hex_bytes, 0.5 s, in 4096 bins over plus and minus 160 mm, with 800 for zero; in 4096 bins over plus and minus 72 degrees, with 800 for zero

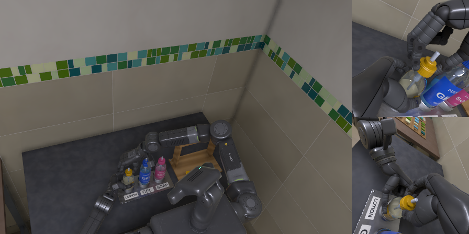R -61 1239 811, 0 100 -3, -99 0 -17, 26, tips 14 25 124, 25 66 125, 7 66 125, -10 43 56, -22 42 51. L -57 1310 812, 74 45 49, 56 -1 -83, 46, tips 15 -16 124, 24 -76 125, 6 -79 125, -10 -43 56, -22 -42 51. Base. Camera 1382, 10 71 69, 99 -13 0

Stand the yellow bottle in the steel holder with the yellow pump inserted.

8038028047EB7F7B0CE328008008008008008008008008008008008008008008007FC8017F8800800800AAD800800800800800800800800800800800800800800800800800800
